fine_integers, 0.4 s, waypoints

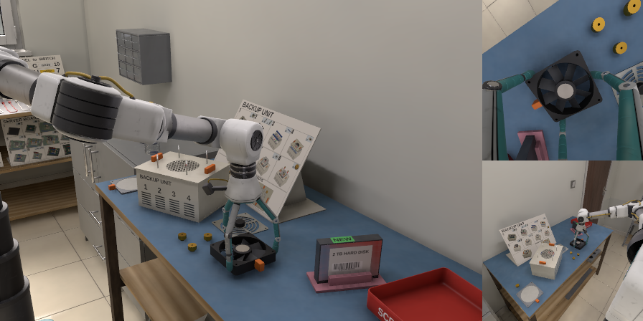R 516 -516 852, 1 0 -100, 85 53 1, 131, tips 0 -72 200, 60 35 200, -64 37 200. Base. Camera -35 -1371 1463, 50 79 -35, 85 -53 1
51609,-51589,85249,15205,27380,22,13101,0,-7219,19958,5966,3530,20038,-6423,3714,19993,0,0,0

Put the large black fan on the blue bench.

51574,-51675,83979,15271,27362,21,11624,-200,-4917,20059,3654,2047,20040,-3324,1414,19993,2,0,0
